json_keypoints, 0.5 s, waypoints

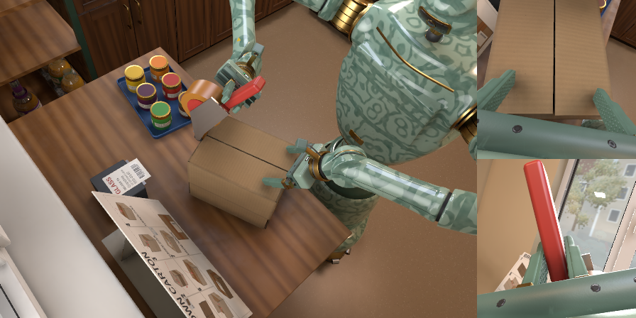R 583 -130 401, 69 63 36, 42 -75 51, 23. L 499 -8 222, 23 -66 -72, -94 -34 0, 110. Base. Camera 931 278 1054, -36 -37 -86, -81 58 9
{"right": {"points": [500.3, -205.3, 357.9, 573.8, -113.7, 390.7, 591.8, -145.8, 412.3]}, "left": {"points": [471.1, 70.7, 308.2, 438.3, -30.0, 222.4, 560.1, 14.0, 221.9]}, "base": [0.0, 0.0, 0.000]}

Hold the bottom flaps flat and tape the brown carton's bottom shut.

{"right": {"points": [470.4, -150.4, 328.2, 540.7, -54.4, 352.2, 553.6, -77.2, 377.7]}, "left": {"points": [472.1, 70.2, 304.0, 438.8, -29.7, 217.3, 560.6, 14.3, 216.7]}}
